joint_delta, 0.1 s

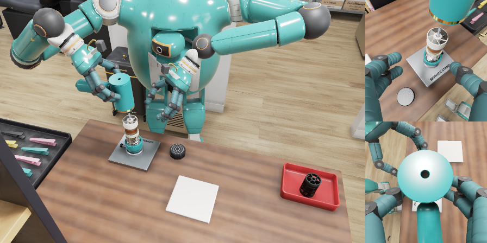R joints 55 62 -9 118 102 -88 74, 426 -158 273, 16 64 -75, 97 -25 0, 49, tips 0 -34 145, 12 34 146, -12 31 146. L joints 106 54 -88 131 -129 43 -27, 408 -58 188, 38 -62 -68, -85 -52 0, 71, tips 0 44 146, 12 -44 147, -12 -44 147. Torso joints 467. Base. Camera 1079 7 763, -73 2 -69, 2 100 1

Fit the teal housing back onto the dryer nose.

R488485478507475511490486t500524492i500478494m500482495 L505504498503504499503501t500500500i500500500m500500500 T499 B500500500
